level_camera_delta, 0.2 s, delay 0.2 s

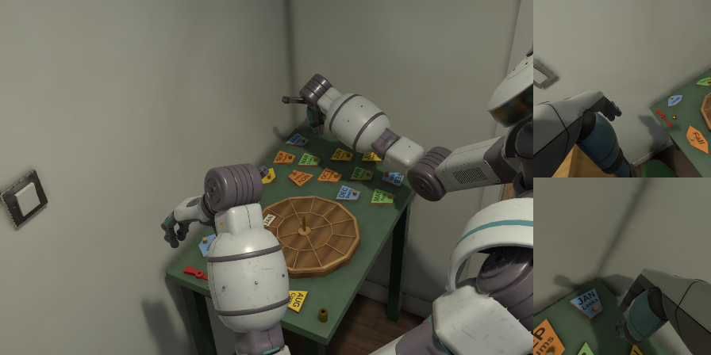R 87 1135 1688, -1 100 0, 24 0 97, 9, tips 21 37 153, 24 79 155, 8 54 93. L -202 890 905, 0 100 0, 87 0 -50, 119, tips 21 14 152, 30 -130 154, 6 -130 154. Base. Camera 1205, -5 62 79, 100 8 0

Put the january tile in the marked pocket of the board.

R459502519500501500501t501500500i500500500m500500500 L499501500 B500500500
